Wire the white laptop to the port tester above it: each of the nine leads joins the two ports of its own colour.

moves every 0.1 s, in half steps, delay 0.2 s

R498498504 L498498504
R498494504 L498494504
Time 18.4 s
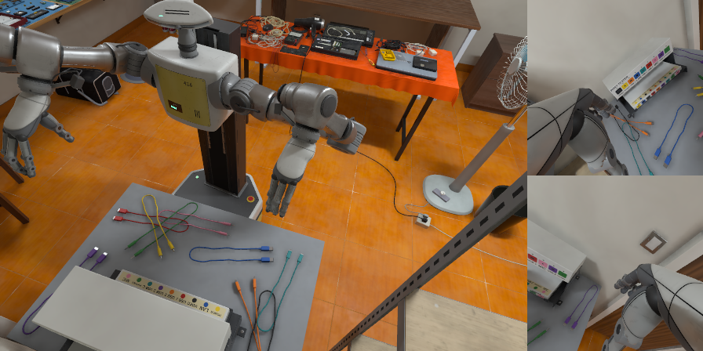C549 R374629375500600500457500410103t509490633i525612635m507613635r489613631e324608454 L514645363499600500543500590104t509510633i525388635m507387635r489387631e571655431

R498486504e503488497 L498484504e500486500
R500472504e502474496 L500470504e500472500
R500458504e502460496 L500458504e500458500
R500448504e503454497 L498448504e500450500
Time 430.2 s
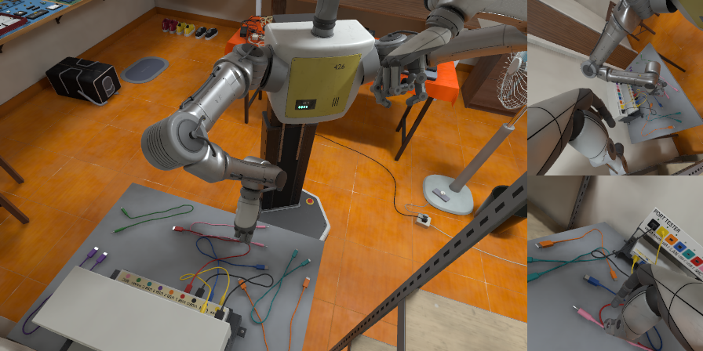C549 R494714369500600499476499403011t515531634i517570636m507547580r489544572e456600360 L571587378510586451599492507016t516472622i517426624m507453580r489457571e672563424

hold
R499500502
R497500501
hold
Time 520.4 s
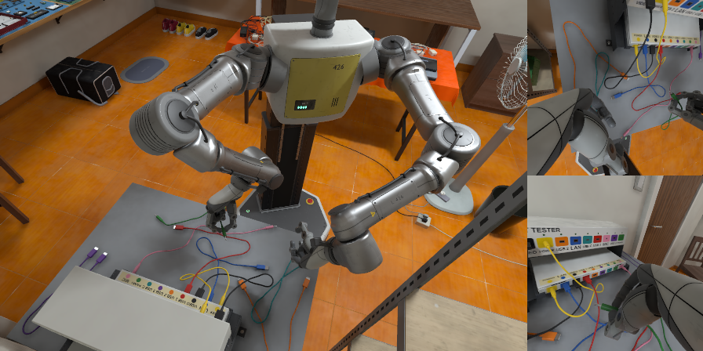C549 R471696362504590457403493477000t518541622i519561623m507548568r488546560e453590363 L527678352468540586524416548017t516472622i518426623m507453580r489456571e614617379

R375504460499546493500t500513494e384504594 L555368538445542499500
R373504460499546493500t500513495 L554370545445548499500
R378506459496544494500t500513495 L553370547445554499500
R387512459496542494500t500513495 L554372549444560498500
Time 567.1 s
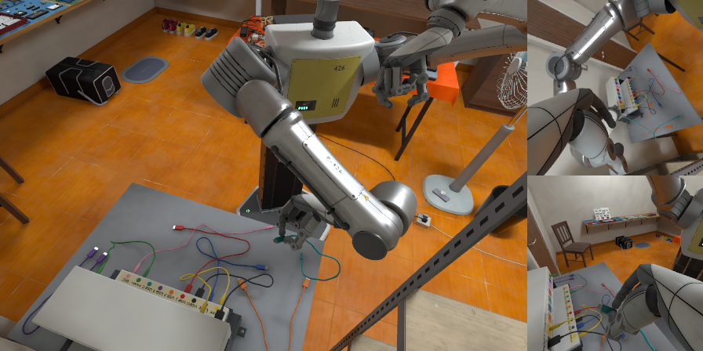C549 R512637327454583469451505587000t518539623i519561623m507549568r488546560e487564365 L572588378510586451599492507016t516472622i517427624m507453580r489457571e672563426

R448438503500444500500t501514494i502487494
R460450501500454500500t501514494
R473466501499470502500t501514494
R487482500499486502500t501512495i502489494
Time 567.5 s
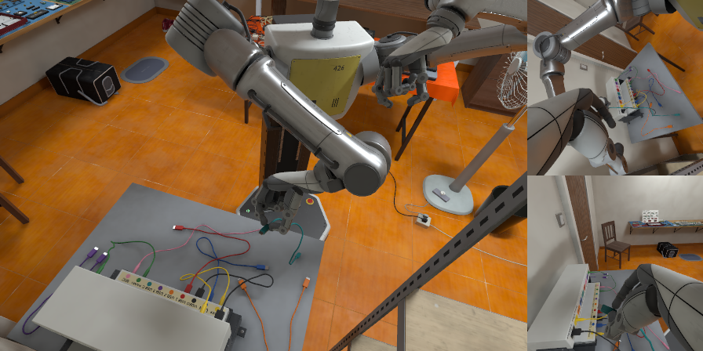C549 R503625327471583452419505558000t518539623i519561624m507549568r488546560e473551375 L572588378510586451599492507016t516472622i517427624m507453580r489457571e672563426

Rt501511496i502490495
Rt500506497i501494497
Rt500506497
hold
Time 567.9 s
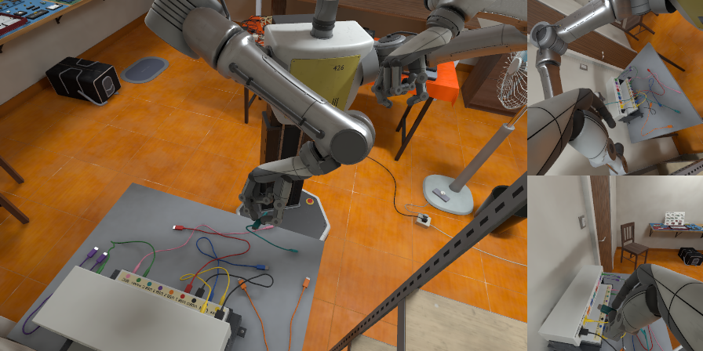C549 R499620326478583448411505546000t518540623i519561624m507549568r488546560e467548379 L571588378511586450599492507016t516472622i517427624m507453580r489457571e672564425

R498498504500500500500t500506498
hold
hold
hold
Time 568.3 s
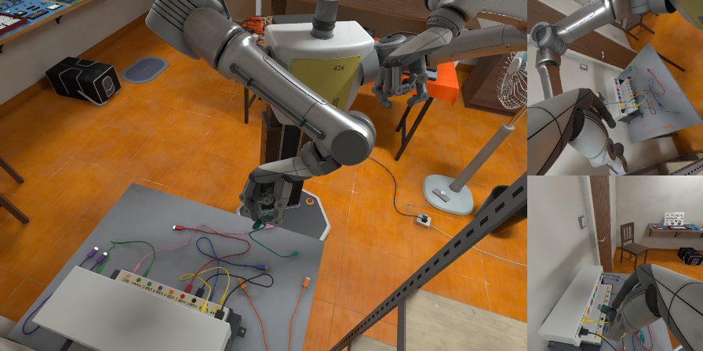C549 R500620326478583448411505546000t518539622i519561624m507549568r488546560e467548379 L572588378511586450599492507016t516472622i517427624m507453580r489457571e672563426

hold
R500498504
hold
hold
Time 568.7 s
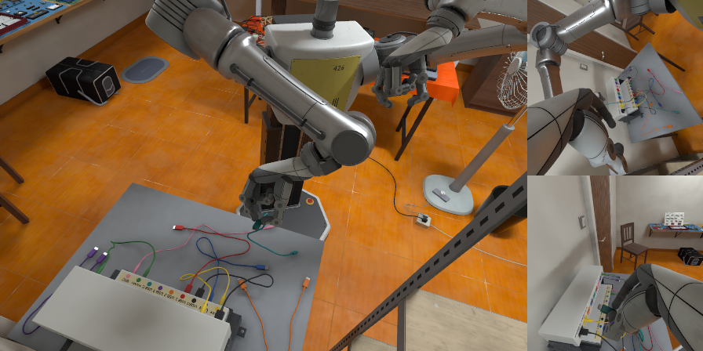C549 R500620326478583449411505546000t518539622i519561624m507549568r488546560e467548379 L572588378511586451599492507016t516472622i517427624m507453580r489457571e672563426

hold
hold
hold
hold
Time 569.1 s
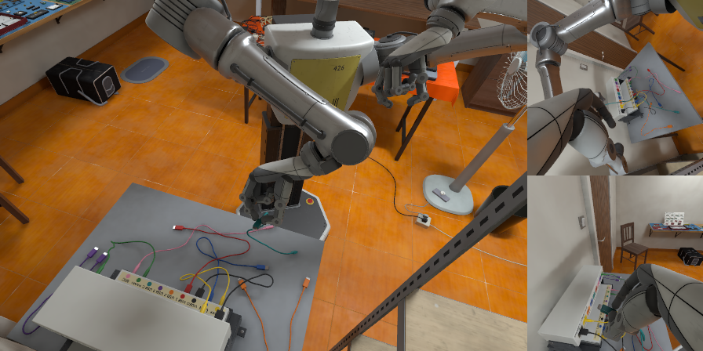C549 R500620326478583449411505546000t518539622i519561624m507549568r488546560e467548379 L572588378511586450599492507016t516472622i517427624m507453580r489457571e672563426

hold
hold
hold
hold
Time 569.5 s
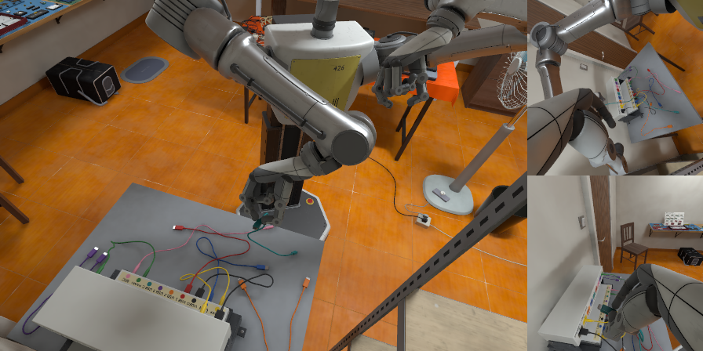C549 R500620326478583449411505546000t518539622i519561624m507549568r488546560e467548379 L572588378511586450599492507016t516472622i517427624m507453580r489457571e672563426

R490478507500496500500
R482456511500490500500e478478525
R470440517500484500500e460472539
R457436522500482500500e446476546
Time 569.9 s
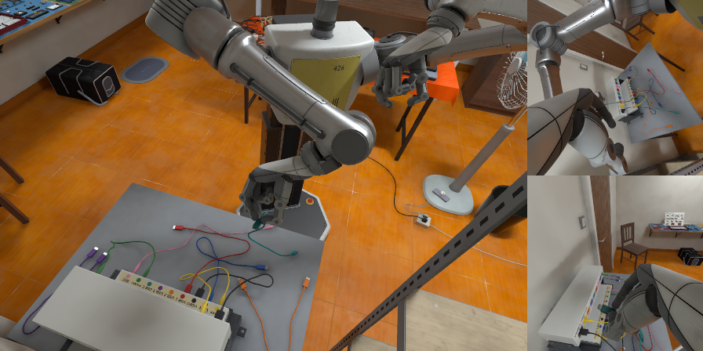C549 R499619326478583448411505545000t518539622i519561624m507549568r488546560e466547379 L572588378510586451599492507016t516472622i517427624m507453580r489457571e672563426

R440440525500480500500e428484553
R427452526500480500500t500507497i501493496e414494558
R412468528500478500500t501508497i502492495e401508562
R403482530500478500500t501510497i502491495
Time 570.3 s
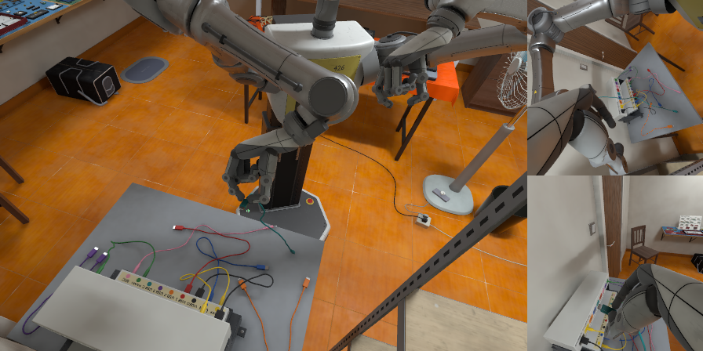C549 R491607330485583446406505533000t518539622i519561624m507549568r488546560e454542390 L572587378510586450599492507016t516472622i517427624m507453580r489457571e672563426

R396490534499480502500t501511496i502489494
R394496535499480502500t501512495i502488493
R395496533499480502500t501514494i502487493
R397496532500480500500t501514494
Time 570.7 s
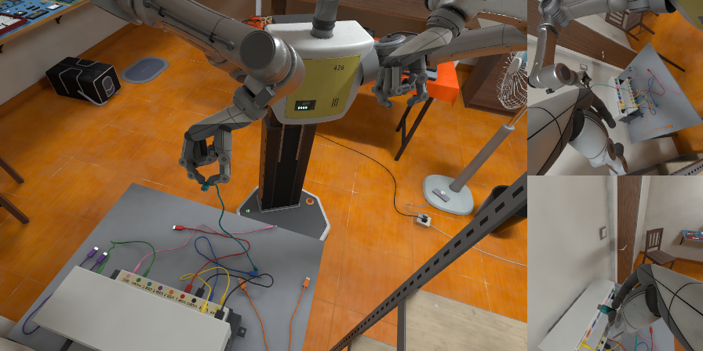C549 R472602336495583444402506518000t518539623i519561624m507549568r488546560e431546404 L571588378510586451599492507016t516472622i517427624m507453580r489457571e672563425

R399496533502480501500t501514494
R398496535501480503500t501514494
R398498535499482502500t501514494
R402498536499486502500t501514494
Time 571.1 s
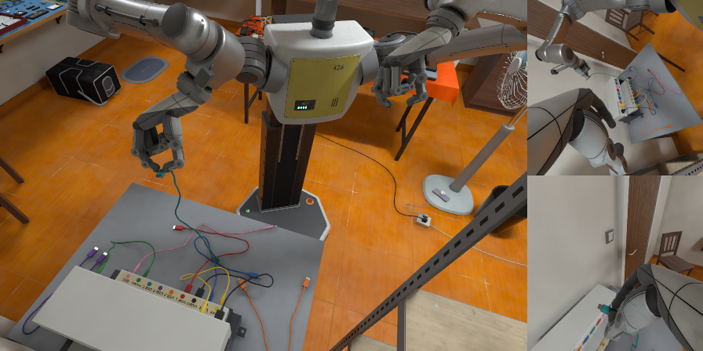C549 R451602342503583444400506502000t518539623i519561624m507549568r488546560e408565422 L571588378510586451599492507016t516472622i517427624m507453580r489457571e672564425

R405498540499490502500t501514494e461602575
R410498542499492502500t501514494e474584576
R413500546499494502500t501514494e485560581
R414500549t501514494e492542584
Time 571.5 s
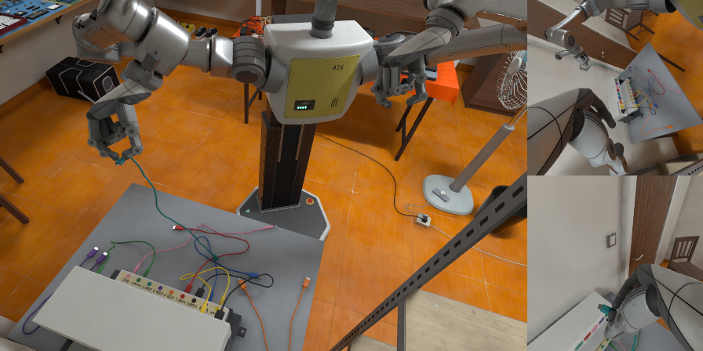C549 R430602349510583445401506491000t518539623i519561624m507549568r488546560e396589438 L571588378510586451599492507016t516472622i517427624m507453580r489457571e672564425

R416500549500498500500t501514494e498530587
R418500548t501514494
R432500539499498502500t501514494
R452500528t501514494
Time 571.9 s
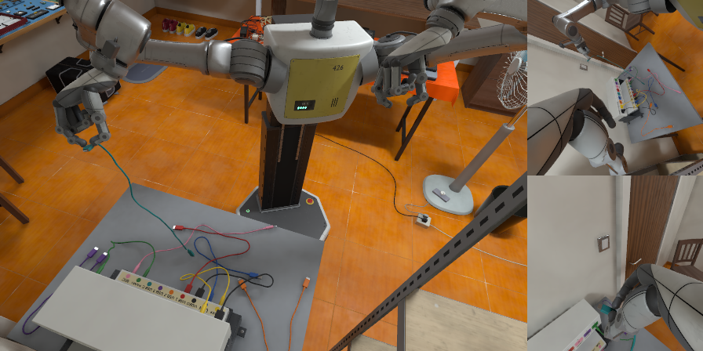C549 R412602358512583446401505487000t518539623i519561624m507549568r488546560e394600456 L571587378510586451599492507016t516472622i517427624m507453580r489457571e673564425

R475498515t501514494
Rt501510496i502491495
Rt500506497i501494497
Rt500506497
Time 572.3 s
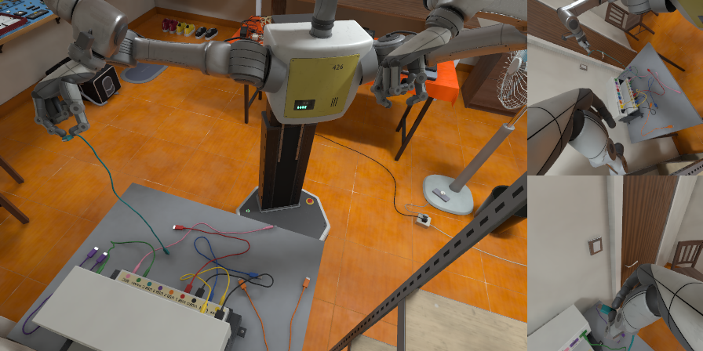C549 R400603364512583445401505486000t518539623i519561624m507549568r488546560e395606465 L571587378511586450599492507016t516472622i517427624m507453580r489457571e672564425

Rt500506497
Rt500506498
hold
R505496504
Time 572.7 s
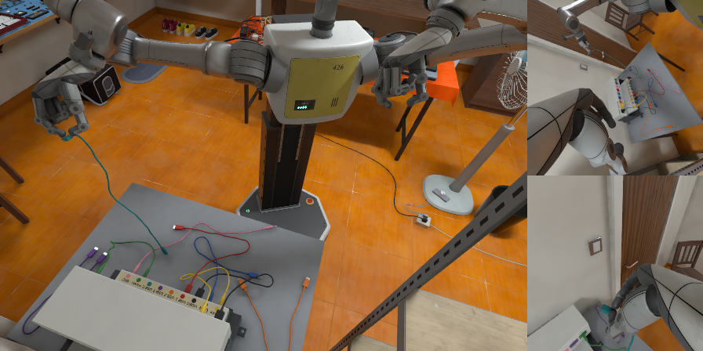C549 R400603364511583445401505486000t518539622i519561624m507549568r488546560e395606465 L571588378511586451599492507016t516472622i517427624m507453580r489457571e672564425

R505496504
hold
hold
hold
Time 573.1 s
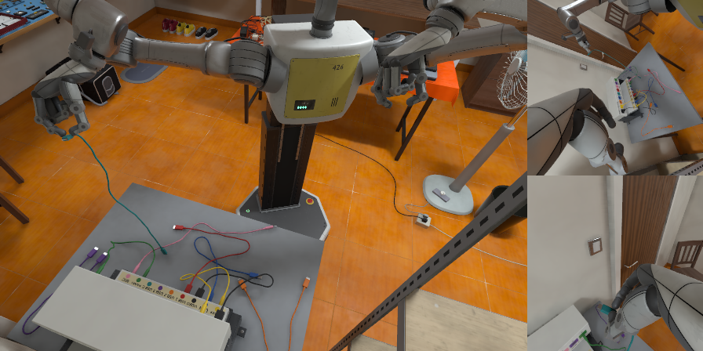C549 R401603364511583445401505486000t518539623i519561624m507549568r488546560e395605465 L571588378511586451599492507016t516472622i517427624m507453580r489457571e672564425

hold
hold
hold
hold
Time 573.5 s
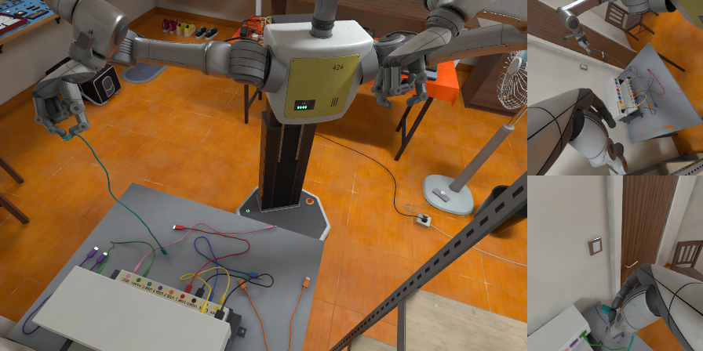C549 R401603364511583445401505486000t518539623i519561624m507549568r488546560e395605465 L571588378511586451599492507016t516472622i517427624m507453580r489457571e672564425

R510484511
R521468521e501478503
R523460531e503468512
R520460538500502500500t500505499i500496499e504470520
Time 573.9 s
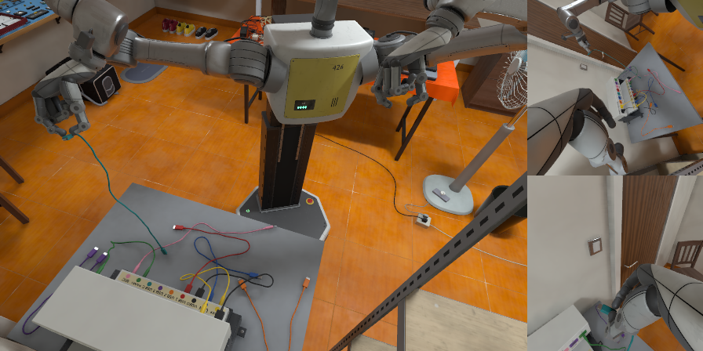C549 R401602365512583445401505486000t518539623i519561624m507549568r488546560e395605465 L571588378511586451599492507016t516472622i517427624m507453580r489457571e672564425

R507466547t500506498i501495498e507480527
R494474552t500500501i500501502m500498513r501497511e509490537
R480484553500502500500t500498501i500502502e509506544
R474494552500504500500t500504499i500497499m500500508r500499507
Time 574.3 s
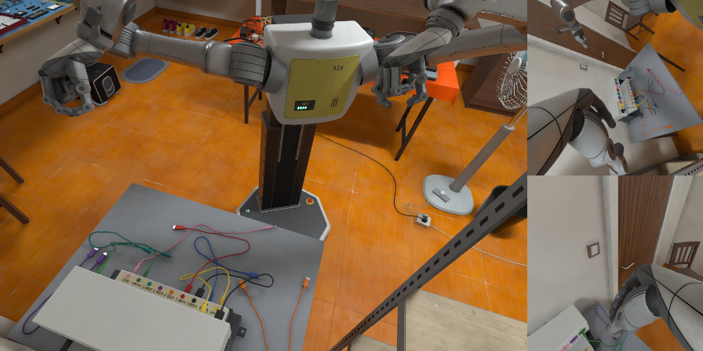C549 R404594372511583445401505487000t519544621i520556622m507549567r488546560e396600469 L571588378511586451599492507016t516472622i517427624m507453580r489457571e672564425

R482498534t501510496i502490495m500501498r500501498
R495498515t501513494i502487493m500500496r500500497
Rt501507498i501494497m500500497r500500497
Rt500501500i498499500m500500497r500500497
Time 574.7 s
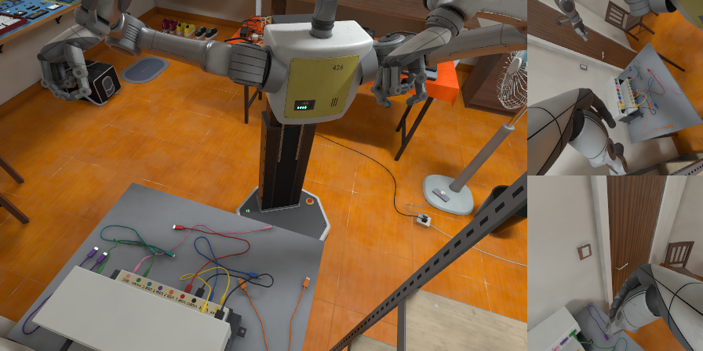C549 R400593381510583445401505489000t519545622i520557623m507547578r489544569e397602477 L571587378511586450599492507016t516472622i517427624m507453580r489457571e672564425

R502488501t500498500i497502500m500500498r500501498
R498476499500502500500t499493500i499506500m500500502r500500502
R490498489504506502500t498488500i498512500m500500506r500499505
R479546473508512502500t498489501i497512501r500499506
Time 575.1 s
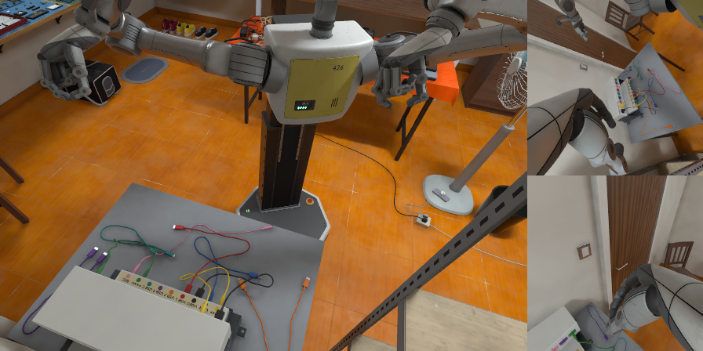C549 R400592381510583445401505489000t519544622i521557624m507547574r489544565e397602477 L571588378511586451599492507016t516472622i517427624m507453580r489457571e672564425

R471588463513518501500e497496492
R466608460513520501500e497496488
R460614466514520502500t500499500e497492488
R459616479514520502500e499486488
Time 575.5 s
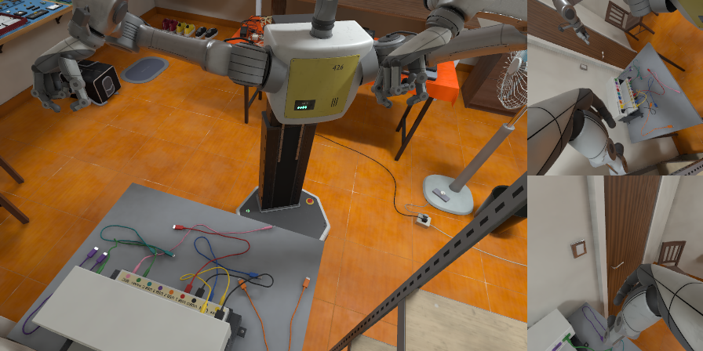C549 R396600376505586449400505497010t517532622i518570624m507547580r489543571e397599475 L571587378511586450599492507016t516472622i517427624m507453580r489457571e672564425

R457616493514518502500e500490491
R456616504514518502500e499494493
R455614517514516502500e500494496
R456614528513516500500e500500500
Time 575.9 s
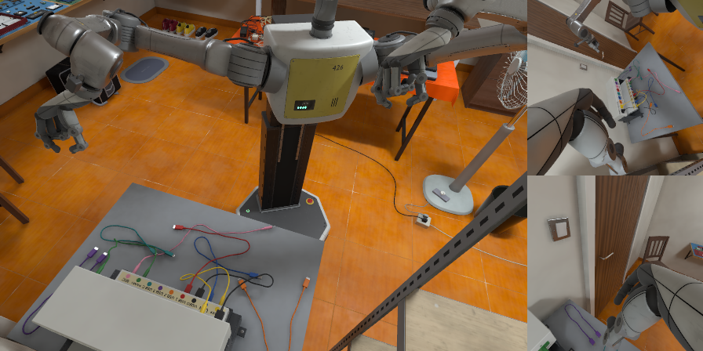C549 R387624371498591458401503511011t516531622i518570624m507547580r489543572e397597473 L571588378511586450599492507016t516472622i517427624m507453580r489457571e672564425

R456610544513516500500e501504507
R458606553513514500500e503496508
R463606556512512499500e505476504
R469608554510510498500e504458486
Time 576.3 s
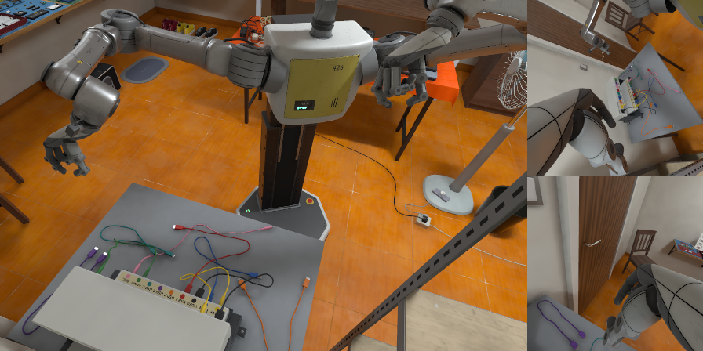C549 R377649376494595468403501523011t516531622i518570624m507547580r489543572e397597473 L571588378511586450599492507016t516472622i517427624m507453580r489457571e672564425

R476612542509508500500e499456464
R485620528506506501500e493464438
R493624516e491476414
R498622508e493474385
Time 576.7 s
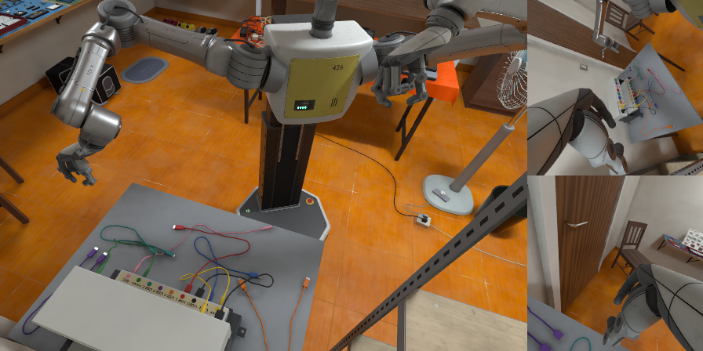C549 R370672386493597476405500530011t516531622i518571624m507547580r489543572e397590471 L571587378511586450599492507016t516472622i517427624m507453580r489457571e672564426

R500618504e499478359
R503616503e505498346
R503596503
R503568503
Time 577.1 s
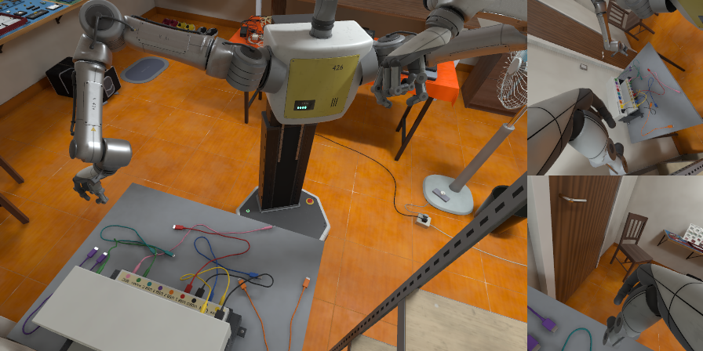C549 R368698388492597477405500531011t516531622i518571624m507547580r489543572e396585449 L571587378511586450599492507016t516472622i517427624m507453580r489457571e672564425

R503534503
R503512503
hold
hold
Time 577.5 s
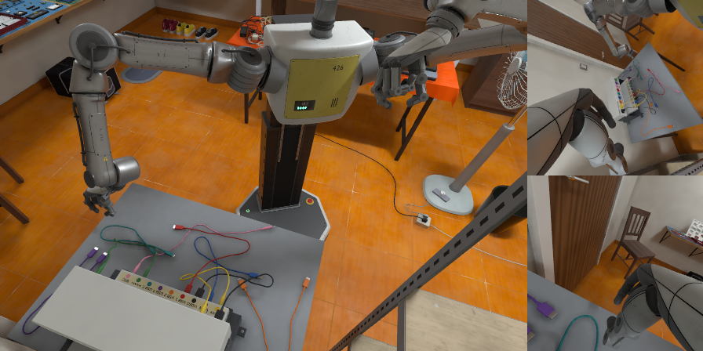C549 R369714388492597477405500531011t516531622i518571624m507547580r489543572e398589429 L571588378511586451599492507016t516472622i517427624m507453580r489457571e673564426

hold
hold
hold
R500496500
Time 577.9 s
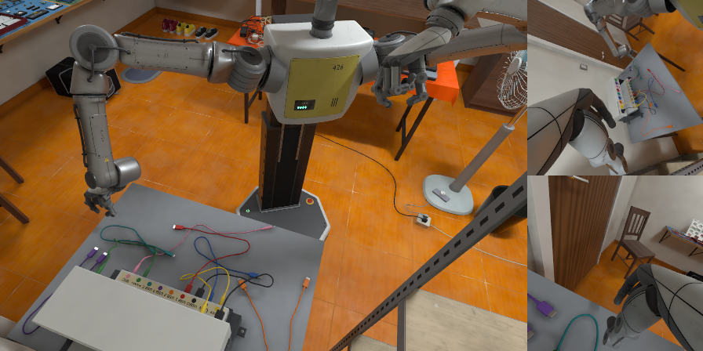C549 R369714388492597477405500531011t516531622i518571624m507547580r489543572e398589428 L571587378511586450599492507016t516472622i517427624m507453580r489457571e673564426

hold
hold
R501500498500498500500
R497514483500488500500
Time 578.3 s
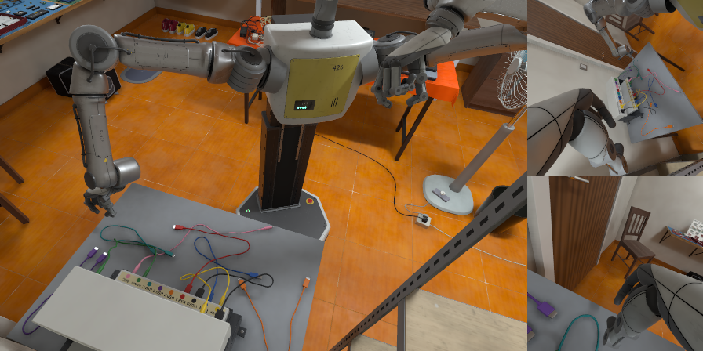C549 R369714388492597477405500531011t516531622i518571624m507547580r489543572e398589428 L571588378511586451599492507016t516472622i517427624m507453580r489457571e673564426

R491532467500478500500e505524460
R489548457500472500500e506536454
R489556462500472500500e506544454
R494548475498480499500e506544459
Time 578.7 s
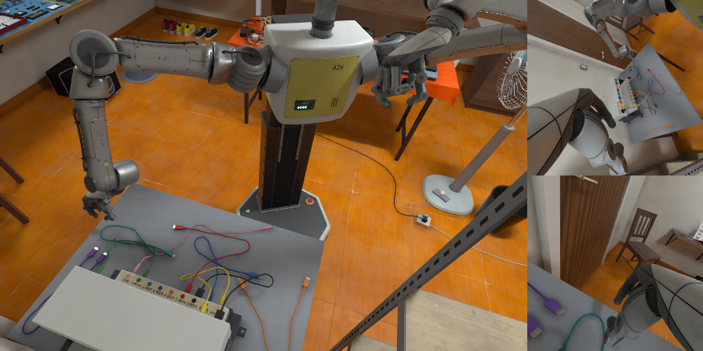C549 R368718384494597477403500523011t516531622i518571624m507547580r489543572e398591424 L571587378511586450599492507016t516472622i517427624m507453580r489457571e673564426

R499536493e505534469
R502516501
R503504503
Rt500501500
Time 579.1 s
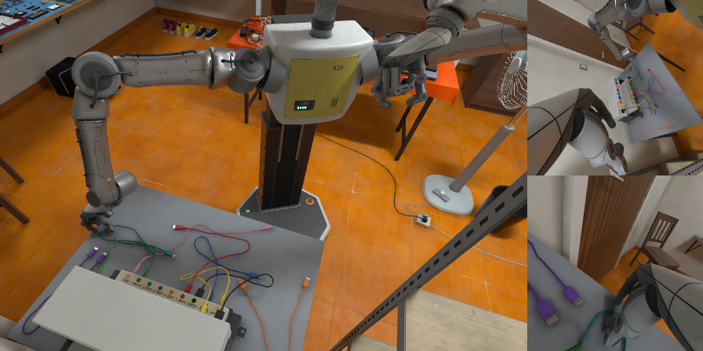C549 R366728378498597476400501509011t516531622i518570624m507547580r489543572e399599416 L571588378511586451599492507016t516472622i517427624m507453580r489457571e673564426

hold
Rt500502500i500499500
Rt501505500i501496500
hold
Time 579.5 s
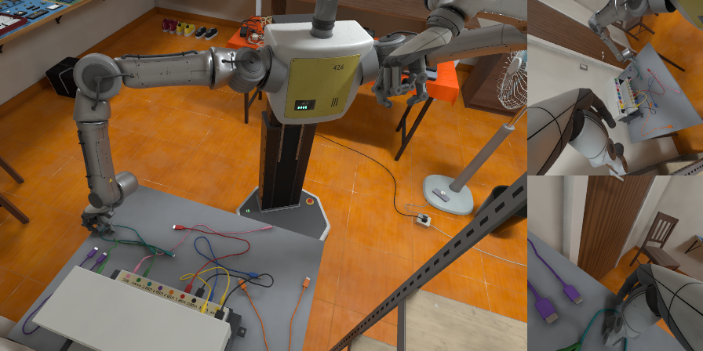C549 R366728378498597476400500509011t517532622i518570623m507547580r489543572e399599416 L571588378511586450599492507016t516472622i517427624m507453580r489457571e672564425

Rt500504501i500496501
Rt501504501i500496501
Rt501504501i500496501
Rt501505500i500496500
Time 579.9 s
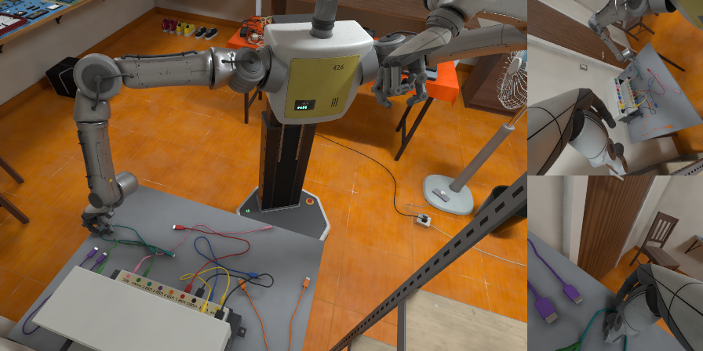C549 R366729378498597476400500509004t517536622i519566623m507547580r489543572e399600416 L571588378511586450599492507016t516472622i517427624m507453580r489457571e672564425

Rt501505500i500496500
Rt501505500i501496500
Rt501504501i501496501
Rt500504501i500496501
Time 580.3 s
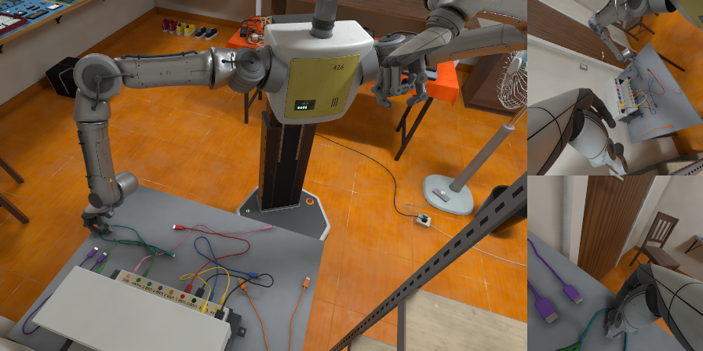C549 R366729378498597476400500509000t518542622i519562623m507547580r489543572e399600416 L571588378511586450599492507016t516472622i517427624m507453580r489457571e672564425

Rt501504500i500496500
Rt501505500i500495500
Rt500502499i500499499
Rt501514494i502488493m500500499r500500498
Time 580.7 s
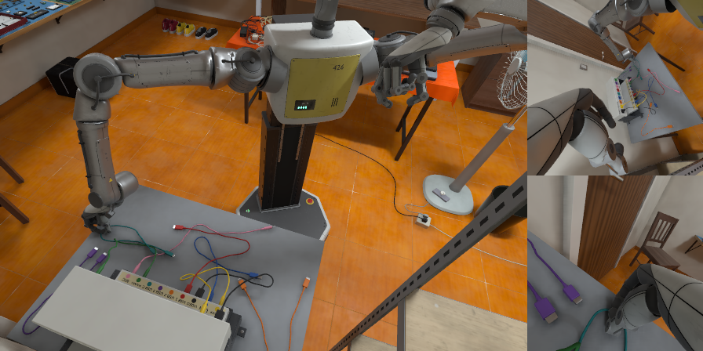C549 R366728379498597476400500510000t519545623i519558624m507547580r489543572e399599416 L571588378511586450599492507016t516472622i517427624m507453580r489457571e672564425

Rt503525486i505477484m500500497r500500497
Rt505532480i507471478m500500496r500500497
Rt505532480r500500497
Rt505532481m500500497r500500497
Rt505531481m500500497r500500497
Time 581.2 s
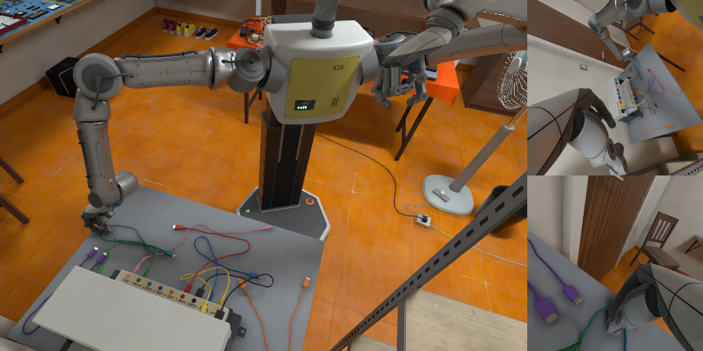C549 R366728379498597476400500510000t519546622i519558624m507547577r489543569e399599416 L571588378511586451599492507016t516472622i517427624m507453580r489457571e672564425

Rt505531481m500500497r500500497
Rt505531480m500500497r500501497
R502500501t505531481m500500497r500501497
R499494502t505531481m500500497r500501497
